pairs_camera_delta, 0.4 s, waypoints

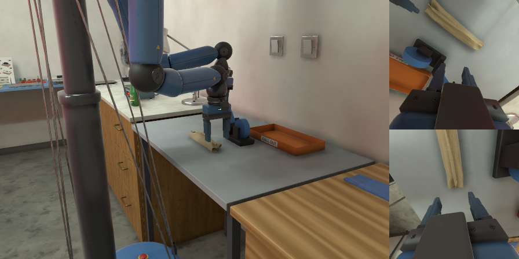R 83 26 1178, 3 96 28, 90 -15 40, 66. L 101 -98 1331, -6 96 27, -77 -22 61, 42. Base. Camera 426, -2 -96 -28

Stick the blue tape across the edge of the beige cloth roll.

R: position x=+0 y=+0 z=+1 rotation rx=+0.0 ry=-0.1 rz=+0.1 | L: position x=+47 y=-29 z=+17 rotation rx=-1.4 ry=+24.7 rz=+1.1 | base forward=+0 left=+0 turn_left=+0.0
